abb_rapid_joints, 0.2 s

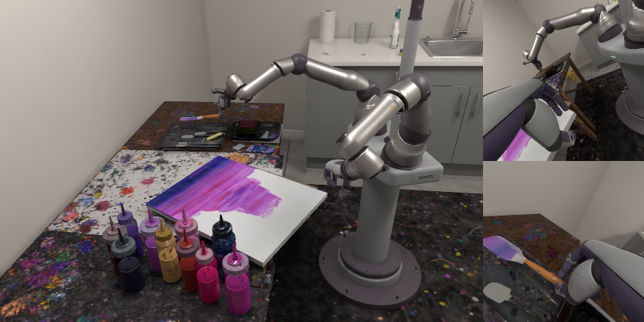R joints -4 60 60 -70 69 128, 723 -355 75, 25 -7 -97, 1 -100 7, 7, tips 17 39 136, 23 63 137, 5 61 137, -11 28 71. L joints 34 28 78 28 84 -120, 399 426 102, 4 -20 -98, -17 96 -20, 41, tips 16 -22 137, 25 -80 138, 6 -79 138, -11 -31 88. Camera 809 1423 845, -8 -86 -51, -99 13 -6
T_ROB_R: MoveAbsJ [-4.2,59.8,60.0,-69.6,69.3,128.3], vmax, fine, tool0;
T_ROB_R: g_MoveTo 6.9;
T_ROB_R: Set_thumb [17.2,38.6,136.1];
T_ROB_R: Set_index [23.5,62.8,137.2];
T_ROB_R: Set_middle [5.5,61.1,137.0];
T_ROB_R: Set_ring [-11.0,28.1,70.8];
T_ROB_L: MoveAbsJ [33.6,27.7,78.4,27.7,84.3,-120.4], vmax, fine, tool0;
T_ROB_L: g_MoveTo 40.9;
T_ROB_L: Set_thumb [16.4,-22.2,136.6];
T_ROB_L: Set_index [25.1,-80.0,137.9];
T_ROB_L: Set_middle [5.5,-79.1,138.1];
T_ROB_L: Set_ring [-10.9,-30.6,88.4];

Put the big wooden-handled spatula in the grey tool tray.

T_ROB_R: MoveAbsJ [-3.2,61.2,59.7,-70.6,66.5,125.8], vmax, fine, tool0;
T_ROB_R: g_MoveTo 0.0;
T_ROB_R: Set_thumb [16.6,66.6,124.1];
T_ROB_R: Set_index [22.5,49.2,131.3];
T_ROB_R: Set_middle [5.5,46.1,128.2];
T_ROB_R: Set_ring [-10.9,28.0,71.0];
T_ROB_L: MoveAbsJ [34.0,28.6,79.1,27.7,83.1,-121.4], vmax, fine, tool0;
T_ROB_L: g_MoveTo 33.0;
T_ROB_L: Set_thumb [16.4,-25.2,136.6];
T_ROB_L: Set_index [25.1,-75.0,137.9];
T_ROB_L: Set_middle [5.5,-73.1,138.1];
T_ROB_L: Set_ring [-10.9,-30.6,88.6];
